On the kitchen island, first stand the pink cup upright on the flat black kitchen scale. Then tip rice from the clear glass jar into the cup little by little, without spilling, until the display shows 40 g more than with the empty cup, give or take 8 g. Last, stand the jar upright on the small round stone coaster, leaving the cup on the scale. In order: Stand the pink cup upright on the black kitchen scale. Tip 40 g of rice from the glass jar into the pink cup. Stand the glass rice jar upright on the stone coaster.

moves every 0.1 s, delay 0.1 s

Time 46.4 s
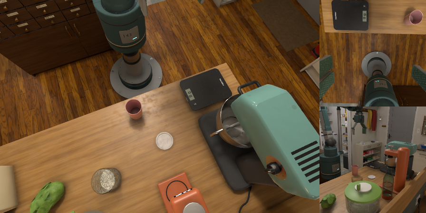C571 R515601367500600500407500462164e432499503

hold
R496506495
R491516486
R486525477
R482531471500500500491
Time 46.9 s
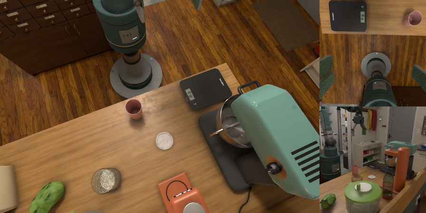C571 R512608361501600500408501462164e436498499

R480534468
R479535467499500501485
R479535467
R479535467499500502482
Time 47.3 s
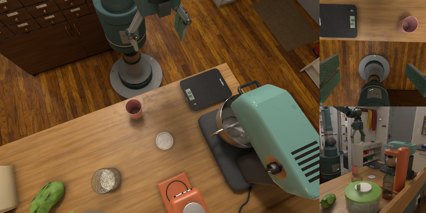C571 R502624347501600501408502462141e445496486

R479535467
R479535467498500501483
R479535467
R478536466
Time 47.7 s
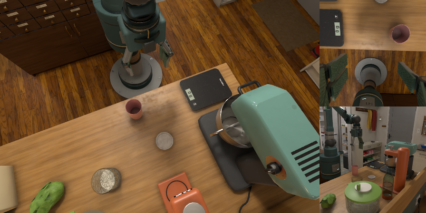C571 R493640333502600501408502462112e451495469

R479536466
R479535468
R481534470
R483532473
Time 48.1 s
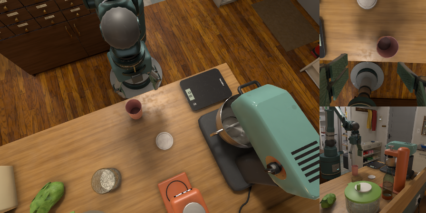C571 R484656318502600501408502462112e455498449

R486527477
R489522482
R493513489
R497505495
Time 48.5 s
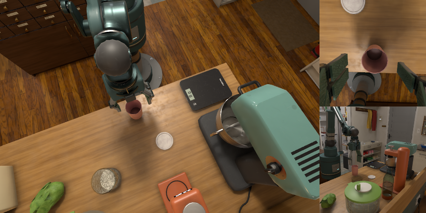C571 R479666310501600500408501462112e456501437

hold
hold
R500501501
R500510500
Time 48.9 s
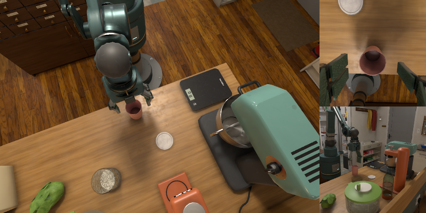C571 R479666310500600500408500462112e456501436

R500520500500500500489
R500524499
R499523500500500500484
R499520499
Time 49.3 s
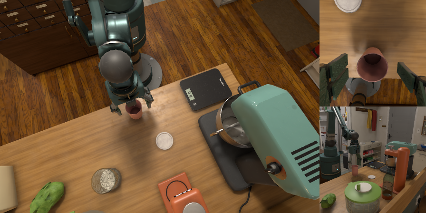C571 R479676310500600499408500462112e457503429

R500515500
R500508500
hold
hold
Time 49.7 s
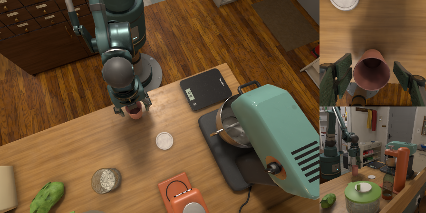C571 R479680310500600500408500462096e458504426

hold
hold
hold
R500500500500500500466
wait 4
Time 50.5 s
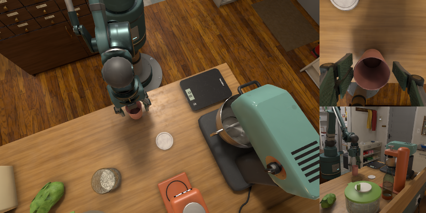C571 R479680310500600500408500462074e458504426

hold
R501494500
R503484501500500500494
R511475505
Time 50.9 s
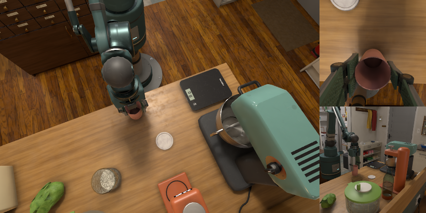C571 R479678310500600500408500462066e458503428

R523472509
R535478515
R545489519500500500500
R550497521
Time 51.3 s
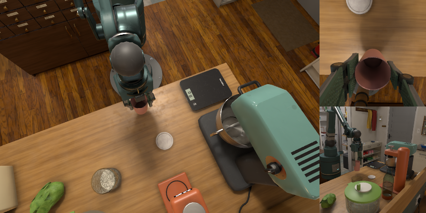C571 R491668315499600499408499462066e460500438

R551500521
R551500521
R551500521
R551500521
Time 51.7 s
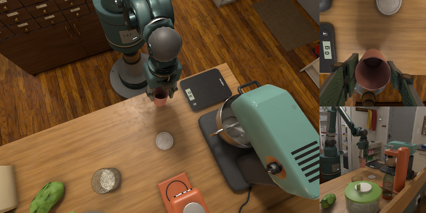C571 R513668324498600499408498462066e465500441

R551500522
R551500522
R551500521
R552500521
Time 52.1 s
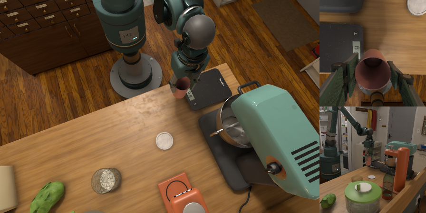C571 R536667334498600499408498462066e470501442

R552500521
R550501520
R547504519
R541508517
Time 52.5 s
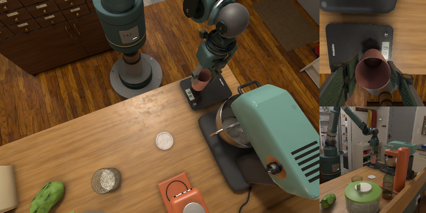C571 R558668343498600499408498462066e478502442

R533514513
R521516509
R511514504
R504510502
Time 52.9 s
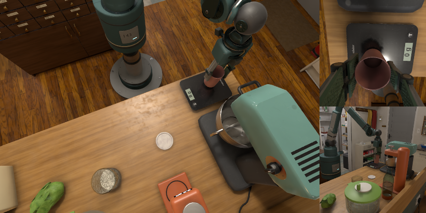C571 R570673348499600499408499462066e484504438

R501507501
R501504500
hold
hold
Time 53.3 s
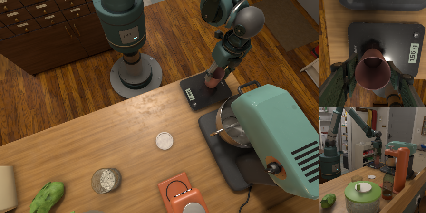C571 R571676348500600500408500462066e485505437

R500500500500500500538
hold
hold
hold
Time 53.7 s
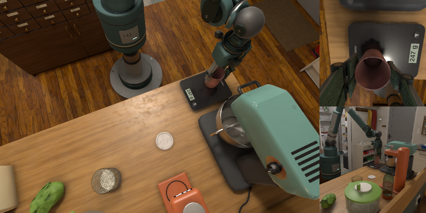C571 R571676348500600500408500462066e485505437

hold
hold
hold
hold
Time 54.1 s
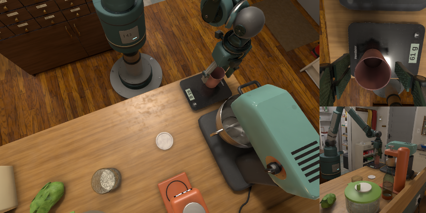C571 R571676348500600500408500462104e485505437

hold
hold
R500487500
R498473498
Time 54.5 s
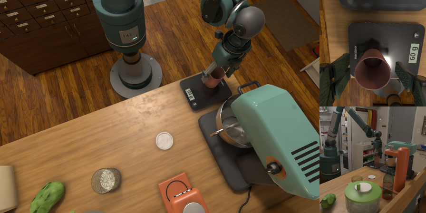C571 R571674348500600500408500462104e484504439

R490465494
R482465486
R470474478497501499500
R463487471494501498500
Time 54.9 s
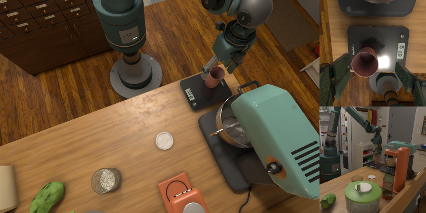C571 R563659342501600499407500462104e475501445

R459496468492501498500
R459499467491502498503
R458500468490502498500
R458500468489502499506
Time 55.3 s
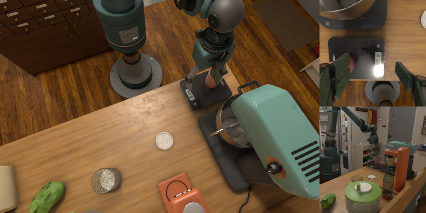C571 R545658328506599488407501464104e467499448

R458500468488502499500
R458499468488502498509
R459499468487502498500
R459500467486502498503
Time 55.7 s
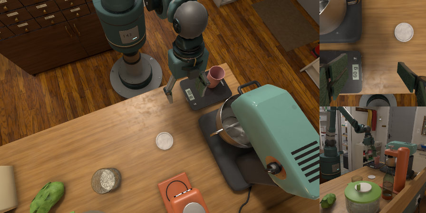C571 R527658314510596472406500467113e461498451

R458500468486503498500
R458499468486503498503
R459499468486503498500
R458500468486503498503
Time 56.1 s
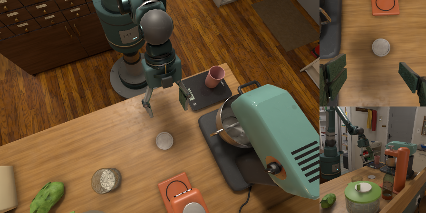C571 R509658299514588455405499470119e457497451

R458500467486503498500
R458499468486503498500
R459499468487503498500
R458499468488503498500
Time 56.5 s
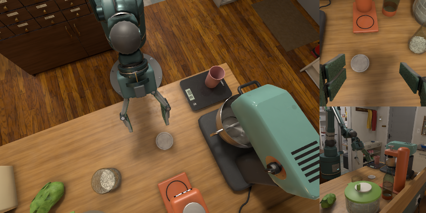C571 R491658285517577439404500473122e455498447

R458500468488503498500
R458499468488503498503
R458499468489503498500
R458500468490503499500
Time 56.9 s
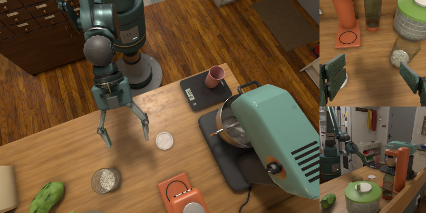C571 R473657271519565427403501475122e452501436

R459500467491503499500
R462501467492503499500
R468503466493502499500
R477504467494502499500
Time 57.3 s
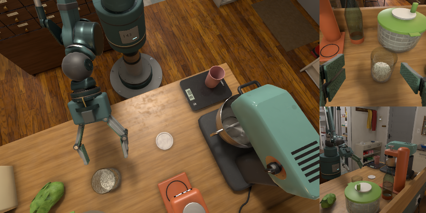C571 R457658256520556419403501477125e447505423

R486506470
R495506477
R499504487
hold
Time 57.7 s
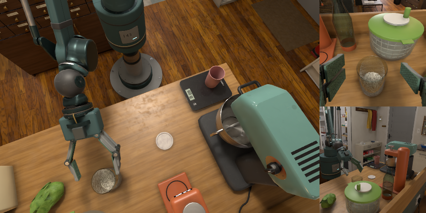C571 R453660246519553418402501478125e446509413

R500500500
hold
R500502499
R501512495
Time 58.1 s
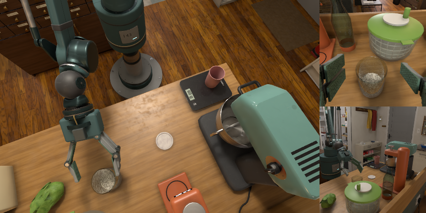C571 R453660245518553417402500479125e446509413

R502524490500500500496
R503534486
R504538485500500500493
R504536485
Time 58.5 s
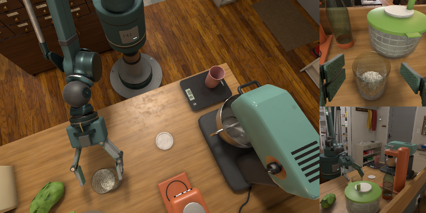C571 R455674240518552417402500479125e446517398

R503530488501500500491
R502524491
R501519493
R500510496
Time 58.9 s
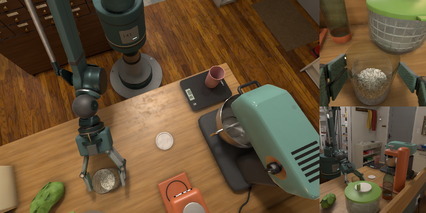C571 R456686235518552416402500479116e446525386

hold
hold
hold
R500500500
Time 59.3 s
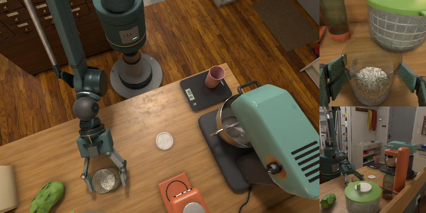C571 R456686235518553417402500479116e446525386

R500500500500500500460
hold
hold
hold
hold
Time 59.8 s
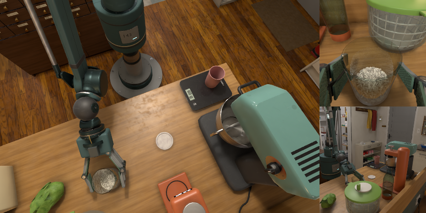C571 R456686235518553417402500479092e446525386

hold
hold
hold
R501494501
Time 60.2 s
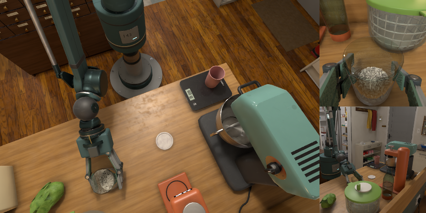C571 R456686235518553417402500479086e446525386

R502485502
R507476509
R515471519500499500500
R523474528500498501500
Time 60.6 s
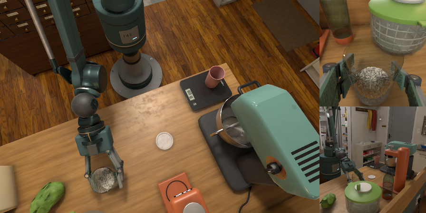C571 R459677239519554418402500478086e447518396

R529484535500496502500
R533490538501494503500
R534493539504493506500
R533494539507492509500
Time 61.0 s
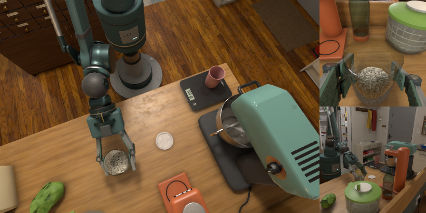C571 R473671256520558421404494471086e453510410

R533494539508492511500
R532494538508491513500
R532494538508491513500
R532493537507491513500
